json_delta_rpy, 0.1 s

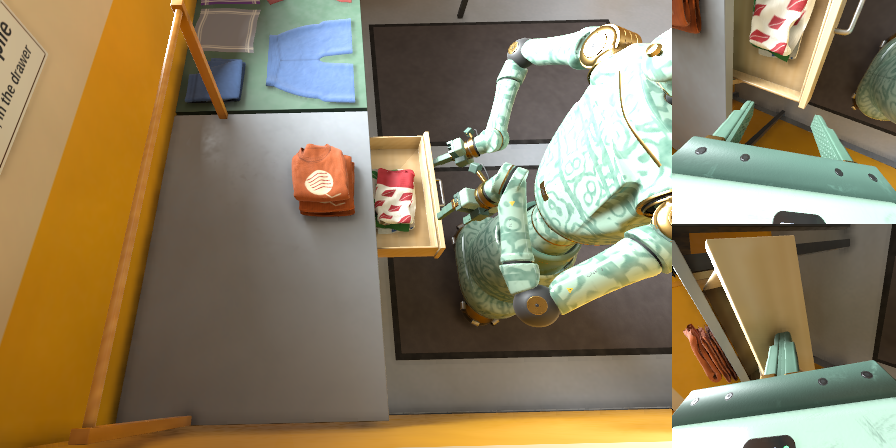R 405 -219 736, 78 0 -62, -62 0 -78, 0. L 424 80 911, 38 1 -92, -92 -1 -38, 80. Base. Camera 755 541 1896, 0 -41 -91, -100 1 -1

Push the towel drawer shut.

{"right": {"position": {"x": 10.1, "y": 0.4, "z": 0.0}}}
